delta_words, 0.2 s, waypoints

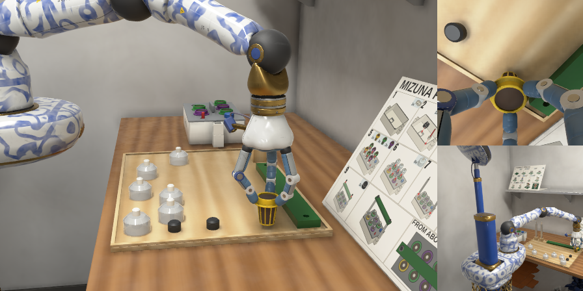R 88 320 793, 2 100 -1, 96 -2 27, 35, tips 0 -25 146, 21 13 147, -23 13 146. Base. Camera 394, 0 28 96, 100 0 0

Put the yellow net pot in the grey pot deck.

R left 8 up 23 away 20 tipaway 0 close 15t500509497i488493495m512493495 B500500500
